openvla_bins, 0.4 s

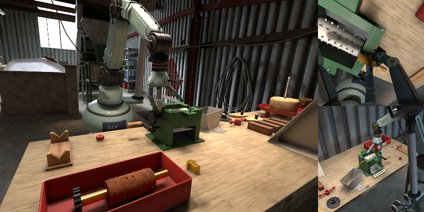R -1 6 685, -1 96 27, -88 12 -45, 83, tips 0 -117 123, 15 3 148, -16 4 149. Base. Camera 314, 5 -97 -22

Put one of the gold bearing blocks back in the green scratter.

128 136 130 128 128 128 121 128 128 128 128 128 128 128 128 128 128 128 128
